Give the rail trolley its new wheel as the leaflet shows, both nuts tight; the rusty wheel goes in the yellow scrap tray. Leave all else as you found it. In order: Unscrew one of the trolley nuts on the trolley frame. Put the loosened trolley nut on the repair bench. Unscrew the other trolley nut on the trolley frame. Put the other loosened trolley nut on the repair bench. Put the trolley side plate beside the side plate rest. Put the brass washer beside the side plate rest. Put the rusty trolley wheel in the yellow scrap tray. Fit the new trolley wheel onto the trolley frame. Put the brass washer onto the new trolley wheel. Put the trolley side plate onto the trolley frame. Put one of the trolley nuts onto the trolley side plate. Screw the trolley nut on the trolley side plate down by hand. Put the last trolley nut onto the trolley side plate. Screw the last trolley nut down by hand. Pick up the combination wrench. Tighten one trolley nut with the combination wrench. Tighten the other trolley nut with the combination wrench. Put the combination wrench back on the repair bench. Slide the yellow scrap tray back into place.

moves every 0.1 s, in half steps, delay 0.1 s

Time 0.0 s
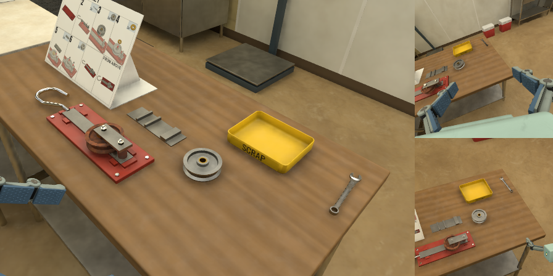C539 R471583309567556549559500419138e347504261

hold
B502498500
B508493500
B516486500
B523479500
B529473500
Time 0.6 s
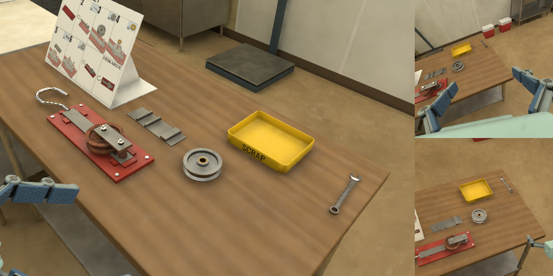C539 R479583310567556549559500419138e356504261

B533469500
B535468499
B536468499
B534469500
B531472500
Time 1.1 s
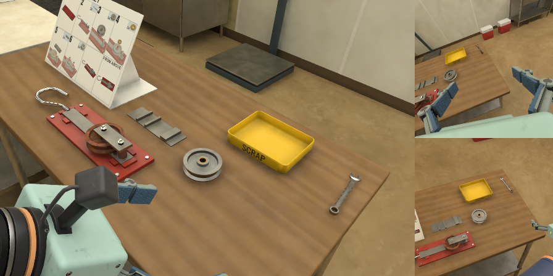C539 R505583312567556549559500419138e382504263

B526476500
B519482500
B512489500
hold
hold
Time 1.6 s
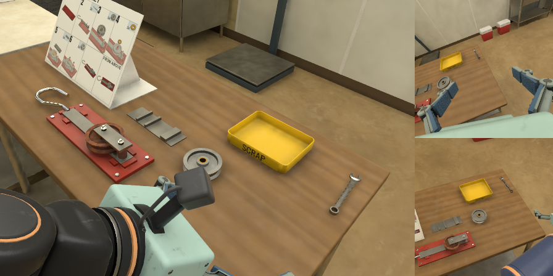C539 R518583312567556549559500419138e394504264

hold
hold
hold
hold
hold
Re499504491
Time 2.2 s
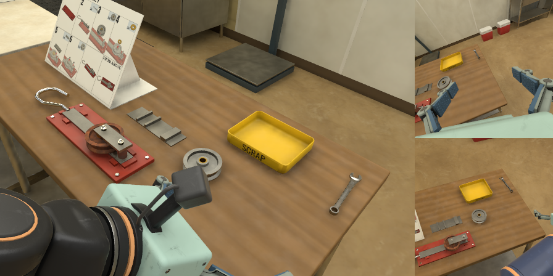C539 R517583312567556549559500419138e394504264

Re499514475
Re499518466
Re499520466
Re500518468
Re501518469
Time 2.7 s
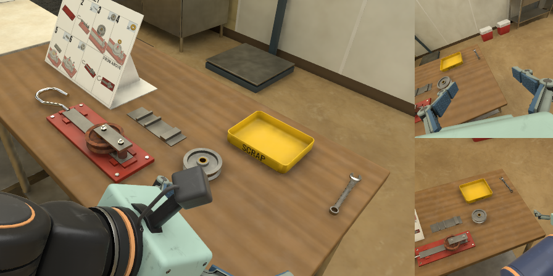C539 R517583312567556549559500419138e394509255

R500498500e500516472
R500498500500500500460e500514477
R492500514494498501460e498498501
R480504533485494502460e494480534
R462508559476488502460e492464565
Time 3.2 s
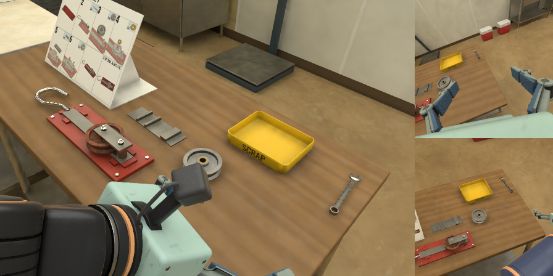C539 R517583313566557549560499420130e394511252

R451510579470482504460
R445510588467478507460
R444510590466476508460
R444510590467474507460
R444510590470474508500e514484548
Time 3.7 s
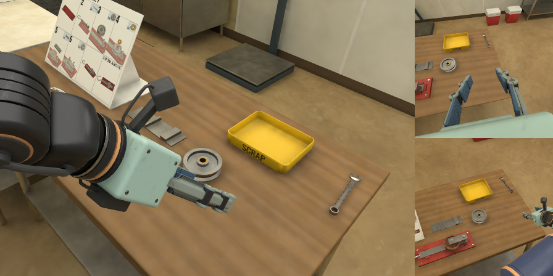C539 R503585337554575538574479436052e391500278

R443508589471472510500e528486532
R443506589472472512500e545484522
R444506590474472511500e558482524
R443508593474470511500e562482538
R443508593475468512500
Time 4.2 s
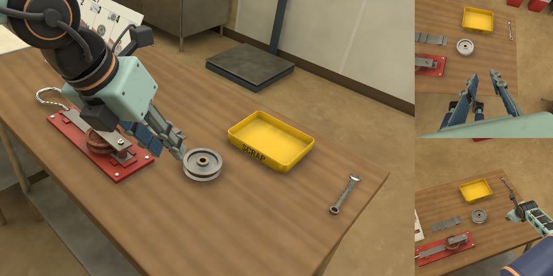C539 R487588361538588527589472464034e403495287

R444508590476468514500
R445508588479468515500
R443508589480468517500
R443508589480468517500
R446508589482468517500
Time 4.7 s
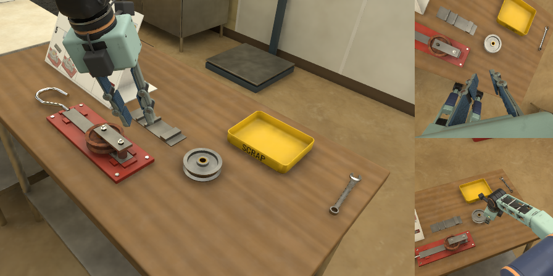C539 R473589384521597515598479495034e416493303

R449512583484470516500
R453520574486474515500
R460532563490478515500
R469542550493482511500
R478556534495486507500
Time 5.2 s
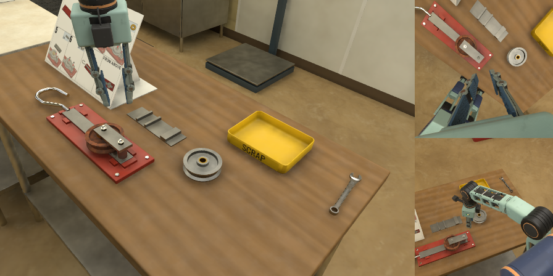C539 R460594405505600503597495523034e428497326

R486568520499492505500
R493574508
R499578503501500502500
R500568500
R500552500
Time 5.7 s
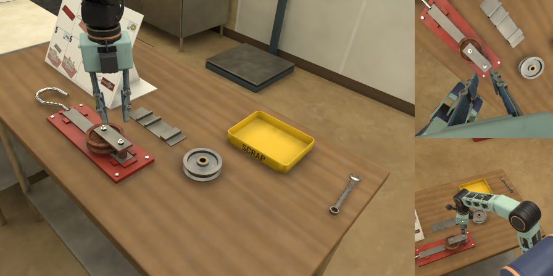C539 R457615411500600499595500530034e434504339

R499530498
R500514500
hold
hold
hold
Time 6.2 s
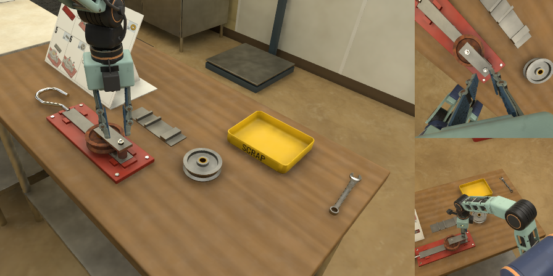C539 R457621411500600500595500530034e434504341

R500502500500500500490
R501506502
R502510503
R505510504
R504510502500502500500
R502510503
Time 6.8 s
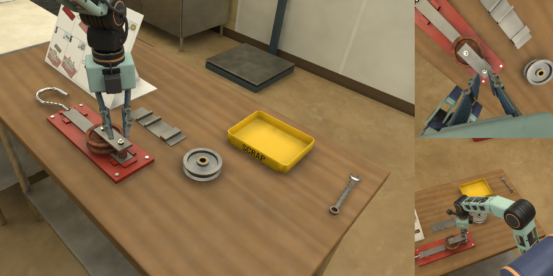C539 R458623412500600500596500529024e435505342

R502510503
R503510505500502500500
R503512505
R502512503
R501510502
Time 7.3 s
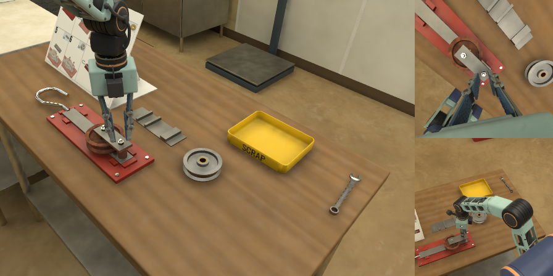C539 R458626413500600500596500528024e436507344

R500510500
R500510500
R500510500
R500510500
R500510500
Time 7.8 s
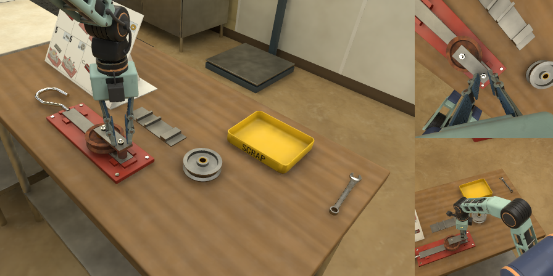C539 R458629413500600500596500528024e437508346

R500508500
R500500500
hold
hold
hold
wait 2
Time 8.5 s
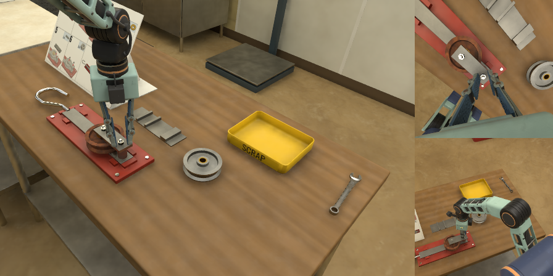C539 R458630413500600500596500528024e437508346

R500500500500500500476
R498500501
hold
R500500500
hold
hold
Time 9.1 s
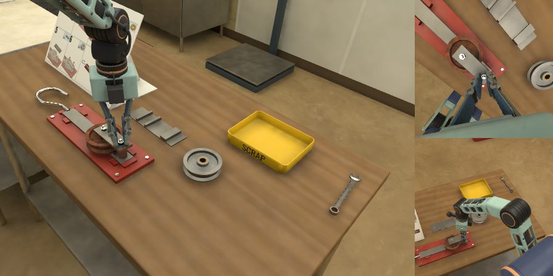C539 R458630413500600500596500528012e437508346

hold
R503500501500492500500
R501500502500480500500
R501500502502462499500
R501500502502444499500
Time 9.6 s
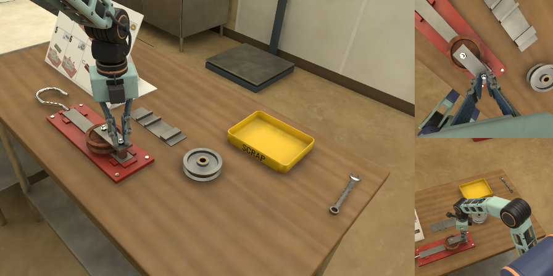C539 R458630413500600499594500535012e437508346

R502500503500424500500
R502498503501402502500
R502498503501390502500
R502498503503388501500
R502498503503388501500e534504487
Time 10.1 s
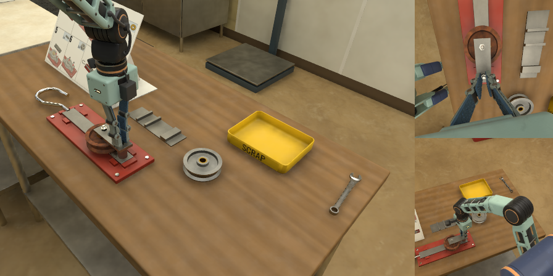C539 R458630413500600499532501595012e443509344

R502498503503388501500
R502498503501386502500
R503498505501384502500
R503498505503386501500
R503496505503388501500
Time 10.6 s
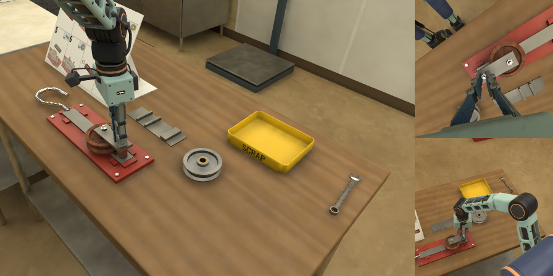C539 R458630412500600499433501574012e451511341

R503496505503386501500e538514485
R501496506503386501500
R501496506503386501500
R502496508503388501500
R502496508503388501500e541520488
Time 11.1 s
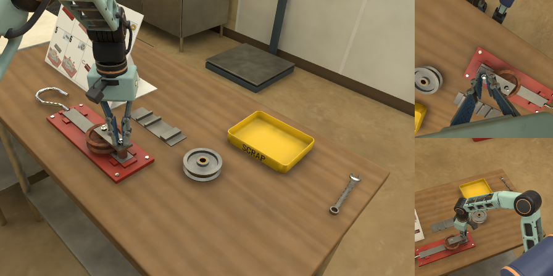C539 R458630412500600499401500487012e459514339

R501494506503388501500e543522487
R501494506503386501500
R501494506503386501500
R501494506503386501500
R501494506503388501500e541532488
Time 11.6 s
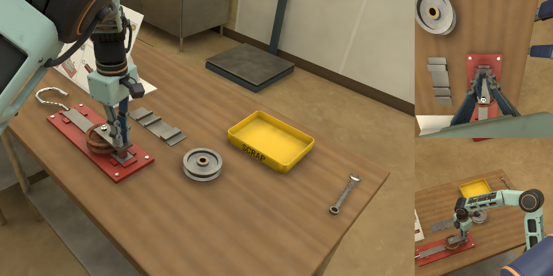C539 R458630412500600499474499403012e471521336

R501494506503386501500
R501494506503386501500
R501494506503416501500
R501494506503462501500
R501494506503492501500
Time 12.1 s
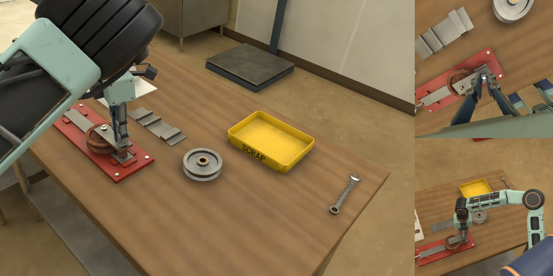C539 R458630413500600499558499419012e478528334

hold
R500500500500500500500
hold
hold
hold
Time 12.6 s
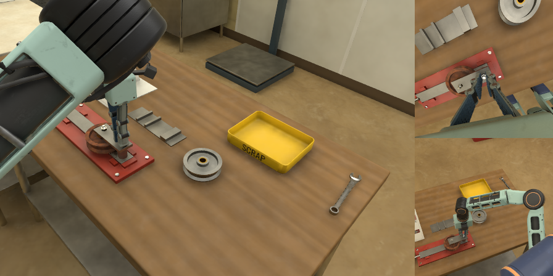C539 R458630412500600499561499420012e479529334

hold
R500500500
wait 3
R500500500500500500515
R500500500500500500510
hold
hold
R500500500502514499500
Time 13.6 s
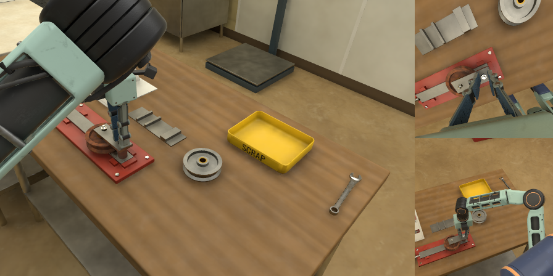C539 R458630412500600499561499420022e479528334

R501496502502556499500
R500494504500596500500
R500496504500612500500
R498500501500614500500e466472506
R500500500500614500500
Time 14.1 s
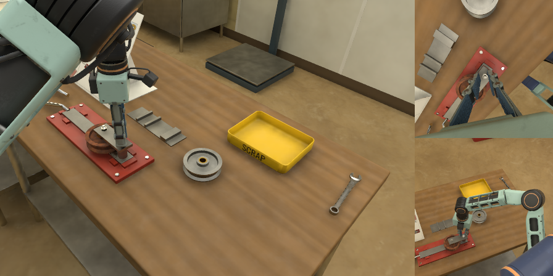C539 R458629413500600500492500400022e471521336

R500500500500612500500
R500500500500614500500
R499500498500614500500
R500500500500612500500
R500500500498614501500e468484509
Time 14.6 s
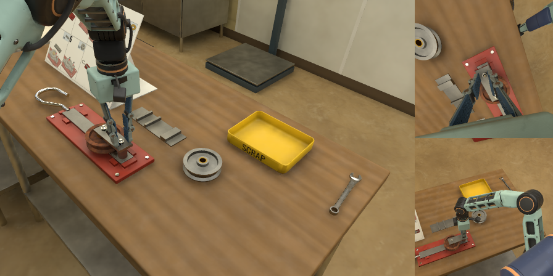C539 R458629413500600500408500460022e459514338

R500500500498614501500
R500500500500614500500
R498500501499614498500
R499500498499614498500e471490510
R500500500500614500500
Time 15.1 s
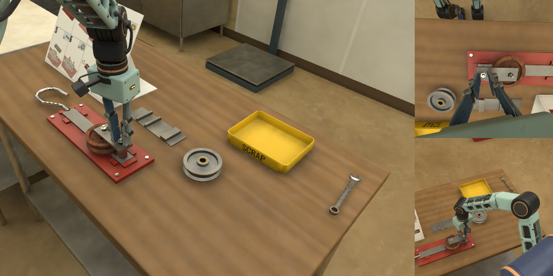C539 R458629413500600500416500554022e452511341

R502500499500614500500
R500500500500614500500
R500500500500612500500
R499502498499612498500
R500502500499614498500
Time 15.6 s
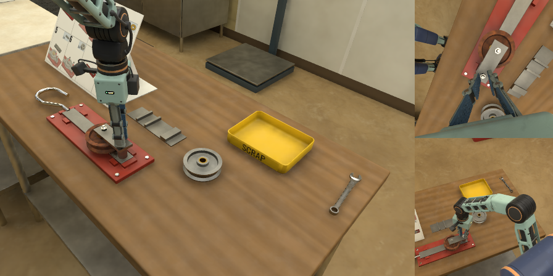C539 R458629413500600500521500598022e442508344

R500500500499614498500e479498508
R500500500500614500500
R500500500500612500500
R499500498499600498478
R499500498499556498500
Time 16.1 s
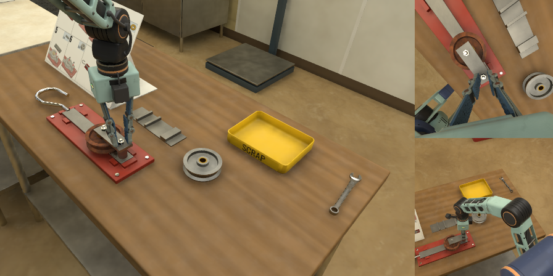C539 R458629413500600500593500537022e437508346

R500500500500516500500
hold
hold
hold
R500500500500486500500
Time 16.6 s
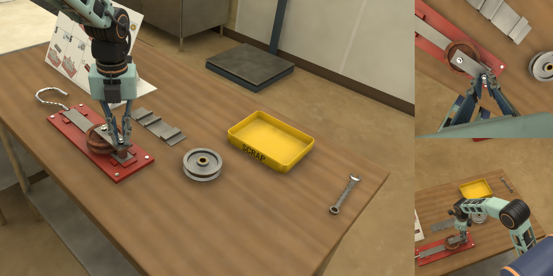C539 R458629413500600500599500513012e435508347

R500500500500442500500
R500500500500402500500
R503500501501388502500
R503500501501386502500e532504488
R503498501501386502500
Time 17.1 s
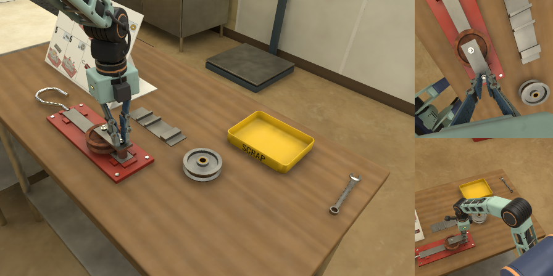C539 R458629413500600500565500576012e440508345

R504498502501386502500
R504498502503386501500
R504498502503386501500
R503498505503386501500e535508489
R503498505502386499500
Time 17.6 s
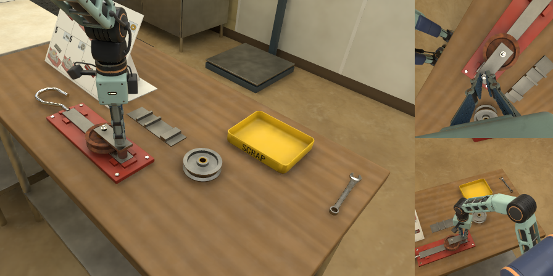C539 R458629412500600499463501593012e448510342

R503498505503386501500
R504498507503386501500
R504496507503386501500
R502496508503384501500e541516488
R502496508503386501500e543518487
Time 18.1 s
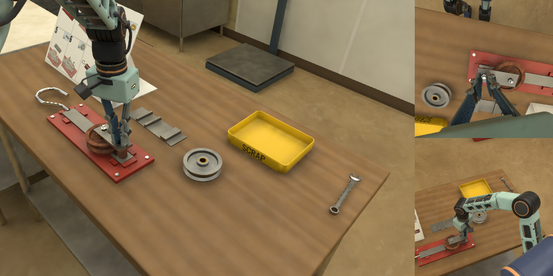C539 R458629412500600499400500510012e457513339

R502496508503386501500e539518487
R501496506503386501500e539520487
R500496507503386501500
R500494507503386501500
R500494507503384501500
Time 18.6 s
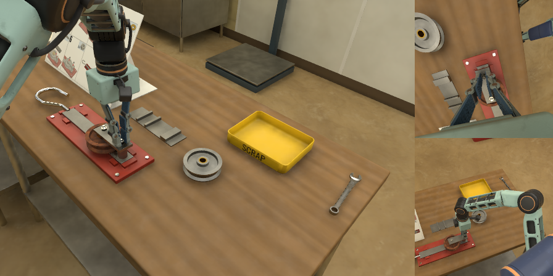C539 R458630412501600499446499416012e468519336

R500494507503388501500
R501494506503388501500e544534488
R501494506503386501500
R501494506501400502500
R500494504503442501500
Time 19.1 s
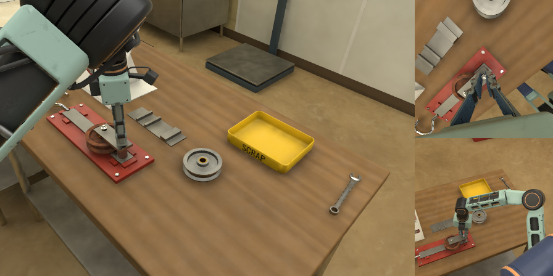C539 R458630413500600499548499412012e478527334

R500494504503482501500
hold
hold
R500500500500500500500
hold
